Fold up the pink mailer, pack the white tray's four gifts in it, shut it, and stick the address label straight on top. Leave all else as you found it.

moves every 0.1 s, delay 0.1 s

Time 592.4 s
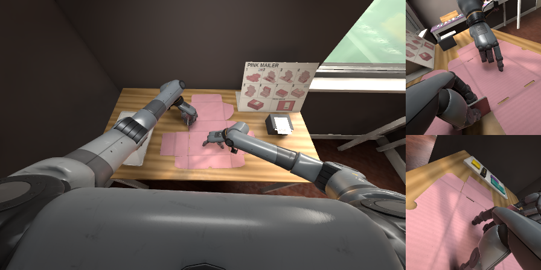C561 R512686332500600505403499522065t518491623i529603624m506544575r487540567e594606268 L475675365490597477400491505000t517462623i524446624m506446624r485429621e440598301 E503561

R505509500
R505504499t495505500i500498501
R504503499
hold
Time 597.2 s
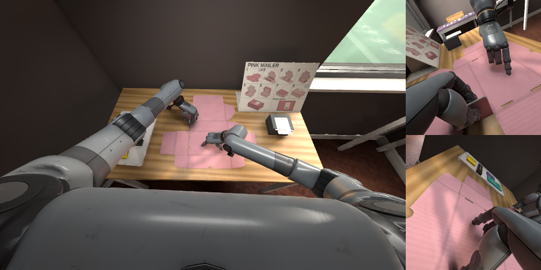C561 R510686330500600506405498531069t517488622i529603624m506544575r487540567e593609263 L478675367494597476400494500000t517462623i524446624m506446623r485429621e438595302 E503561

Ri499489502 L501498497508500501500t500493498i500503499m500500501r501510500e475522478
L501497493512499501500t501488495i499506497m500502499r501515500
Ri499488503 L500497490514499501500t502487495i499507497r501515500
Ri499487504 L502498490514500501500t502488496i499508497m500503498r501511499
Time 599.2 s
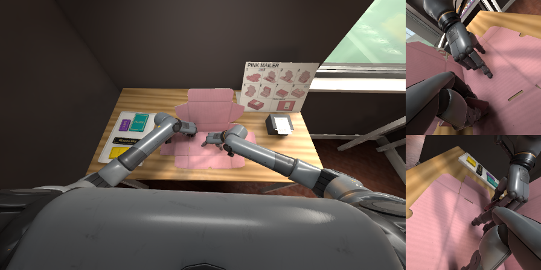C561 R510686330500600506405498531068t516488622i529601625m506544575r487540567e593609263 L479679346498598520401501487000t518461622i524446624m506446623r487447621e412616261 E503561

Rt503508502i498482503
hold
Ri498481503
L501507499i499510496m500501500
L501511499
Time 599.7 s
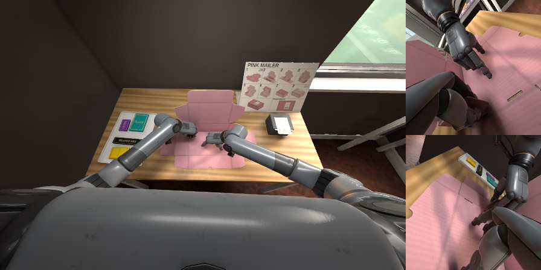C561 R510686330499600506405497531068t516488622i529601625m506544575r487540567e593608263 L479680346498598520401501487000t518461622i524446624m506446623r487447621e412617261 E503561

Ri498481502 L501514499
L500515500
L500516501
L500517502
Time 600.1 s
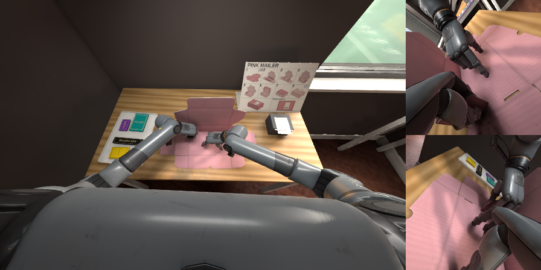C561 R510686331499600506405497531068t516488622i529600625m506544575r487540567e593609263 L479682346499598520401501487000t519460622i524446624m506446624r487448621e413617261 E503561

R507519497 L500518502
Ri498482503 Lt501488496
Rt504508502 Lt499487496i499508497m500502499r500502499
hold
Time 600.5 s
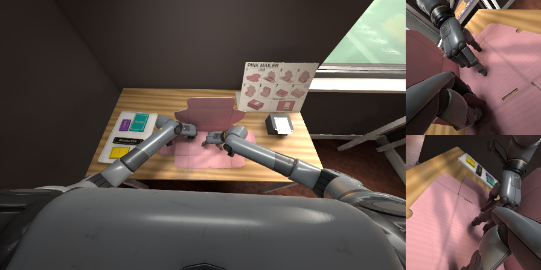C561 R510686331499600507405497531067t516488622i528600625m506544575r487540567e593609264 L479684346499598520401502487000t519461622i524446624m506446624r487448621e413617262 E503561

hold
R507515497 L499511501t501483494i499509497m500502499
R507511498i498483503 L499510501t502473487i499515493m500505497r500503499
R506507498 L499509501t503471486i499517492m500506497
R506503498
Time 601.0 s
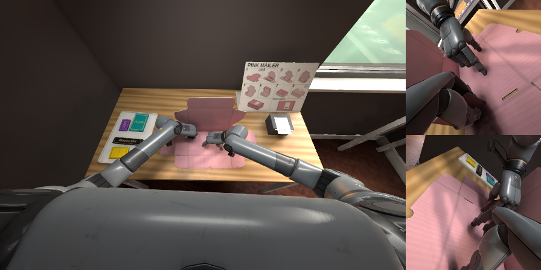C561 R511685330499600506405497531064t517490622i528598626m506544575r487540567e593608263 L479684345499598520401502487000t518460622i524447624m506447623r487449621e413617261 E503561

R504498498i499487502 Lt503471486r500504498
R503493500i499492501
R501494501t498498500i500499500
R500497502t497496500i501511498
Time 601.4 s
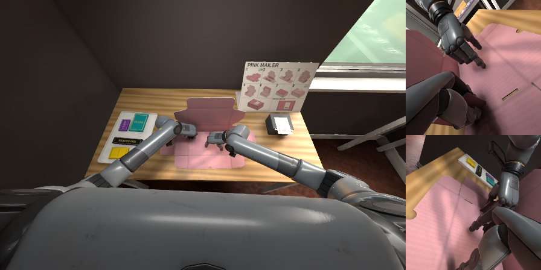C561 R512683329500600506405498531052t520496624i527585628m506544575r487540567e594607262 L479684345499598519401501487000t518460623i524447624m506447623r487449620e413617261 E503561

Ri501514498
Ri501511498
Ri501506499
hold
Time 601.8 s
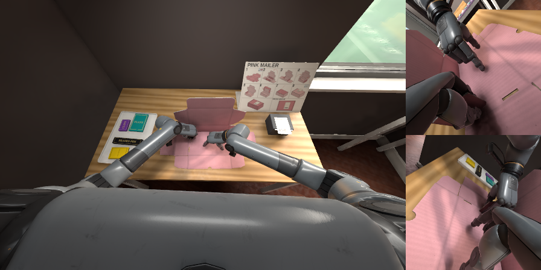C561 R512682329500600506405498531064t517492623i528600625m506544575r487540567e595607262 L479684345499598519401501487000t518460623i524447624m506447623r487449620e413617261 E503561

R500502502
R500502503
hold
hold
hold
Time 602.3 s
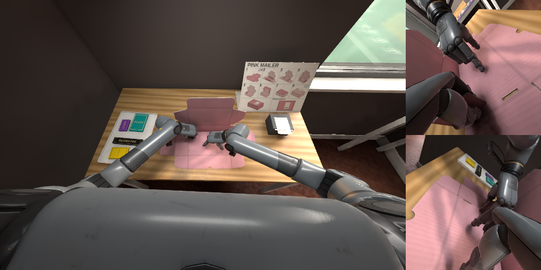C561 R511683329500600506405498531063t517492623i528600626m506544575r487540567e594607262 L479684345499598519401501487000t518460623i524447624m506447623r487449620e413617261 E503561

L499510501
L499513501
L499515501
R500502502 L499517501
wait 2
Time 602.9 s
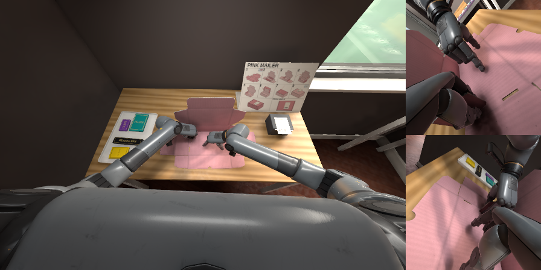C561 R512683330500600506405498531063t517492623i528600626m506544575r487540567e594607263 L479684346499598520401502487000t518461623i524447624m506448623r487450620e413617262 E503561

hold
R502484505500499501500t500506500i500497499 L498518501
R502469505t500511500i499492500
R495476498500508502500t500512496i499491498 L499518501
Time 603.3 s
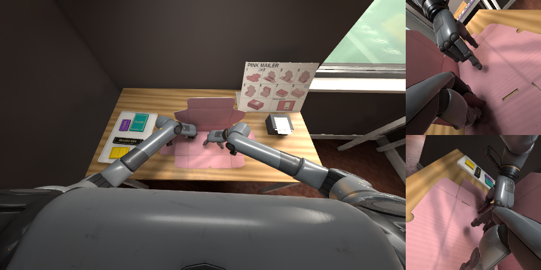C561 R512678331499600507405497530058t517496624i528597626m506544575r487540567e596607263 L479684346500598520401502487000t518461623i524447624m506448623r487450620e413617262 E503561

R486493489500517503500t500511491i499490493 L498518501
R480500483501522504500t500507491i499489487
R479502482502523504500t500504493i500496493
R479503482502524504500t500503494i500497494
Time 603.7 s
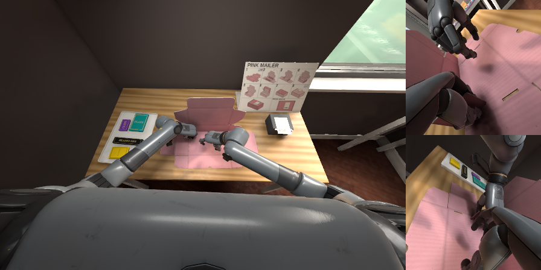C561 R506673325497600508415493553036t517510615i527581616m506544575r487540567e593612252 L479684346499598520401502487000t518461623i524447624m506448623r487450620e413617262 E503561

R479503483502525504500t500506499i500495500m500500499r500500499
R478503482502525504500t500501498i500498498m500499500r500501500
R479503482502524504500t500504499i500496499m500500499r500500499
R479503482502524504500t500499498i500502498m500500501r500500501e445502448
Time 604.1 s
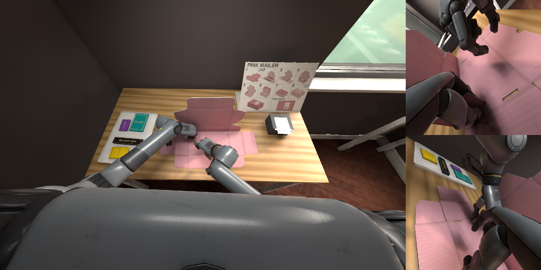C561 R497674316494599512440486579031t517514612i527578613m506544574r487541566e576622228 L479684346499598520401502487000t518461623i524447624m506448623r487450620e413617262 E503561

R479502483502524503500e453497458
R478503482501524503500e462494469
R478504482501524504500e470494478
R478503482502524504500e478495487
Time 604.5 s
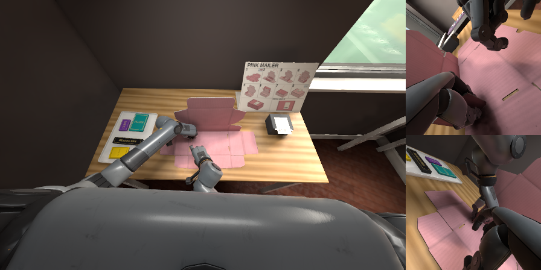C561 R489675308494598517473482595032t517513610i527580612m506544575r487540567e556621210 L479684346499598520401502487000t518461623i524447624m506448623r487450620e413617262 E503561

R479502484502522504500e485498495
R488502492501514503500e492500500
R496502499e498500501
hold
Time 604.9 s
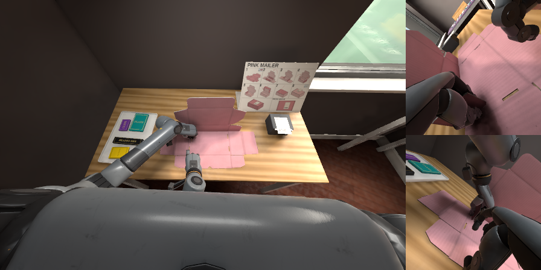C561 R482675301495598521499479598032t517513610i527580612m506544575r487540567e549620207 L479684346500598520401502487000t518461623i524447624m506448623r487450620e413617262 E503561

hold
hold
hold
R501501505
hold
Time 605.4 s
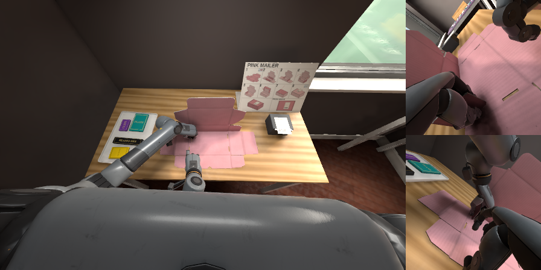C561 R482675301494598521499479598032t517513610i527580612m506544575r487540567e549620207 L479684346499598520401502487000t518461623i524447624m506448623r487450620e413617262 E503561

R500501505
R500501504
hold
hold
R501518503e510506513
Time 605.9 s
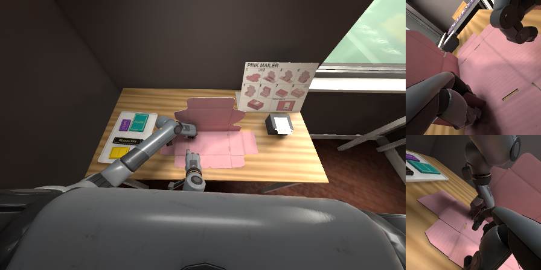C561 R482675302494598521499479598032t517513610i527580612m506544575r487540567e549620207 L479684346499598520401502487000t518461623i524447624m506448623r487450620e413617262 E503561

R502532503e514508520
R503530504
R501519503
R500512502
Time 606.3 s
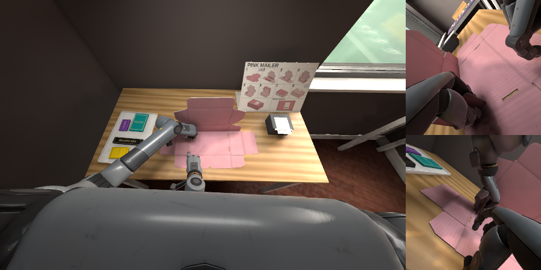C561 R483684302495598521499479598032t517513610i527580612m506544575r487540567e552622213 L479684346499598520401502487000t518461623i524447624m506448623r487450620e413617262 E503561

R500509503
hold
R500503503
hold
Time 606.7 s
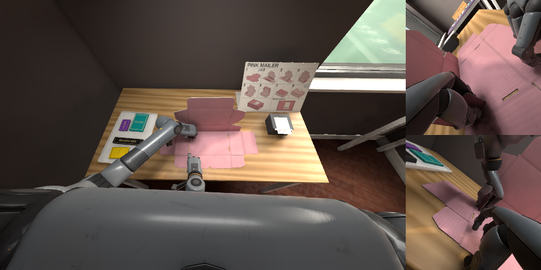C561 R483688302494598521499479598032t517513610i527580612m506544575r487540567e553623214 L479684346499598520401502487000t518461623i524447624m506448623r487450620e413617262 E503561

hold
R500502503
R501503503
R501503503
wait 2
R500503508t500499501
R500503512
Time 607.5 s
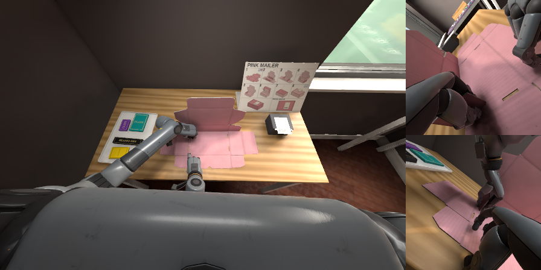C561 R483688302494598521499479598032t518513610i527580612m506544575r487540567e552623214 L479684346499598520401502487000t518461623i524447624m506448623r487450620e413617262 E503561

R501503514t499499501
R501503514 L498519501
R501503511
hold
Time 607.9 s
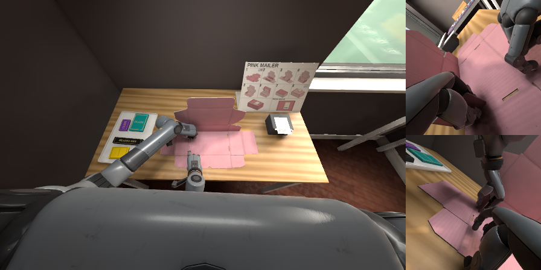C561 R482688306494598520499480598034t517512610i527580612m506544575r487540567e551623217 L479684346499598520401502487000t518461623i524447624m506448623r487450620e413617262 E503561

Rt500501500
hold
Rt500502500
R501502507
R501500508
R501498509e503502505
